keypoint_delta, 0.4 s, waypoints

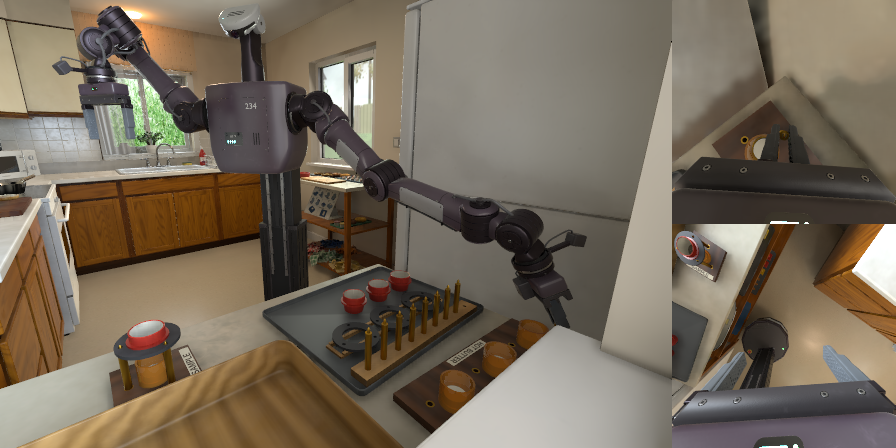R -577 -7 875, 0 100 0, -96 0 27, 110. L 441 359 580, 47 88 -7, -13 -1 -99, 12. Base. Camera 452, 0 26 97, 100 1 0

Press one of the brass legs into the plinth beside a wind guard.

R500500500499500501499500501 L499502500502501512499501488 B500500500
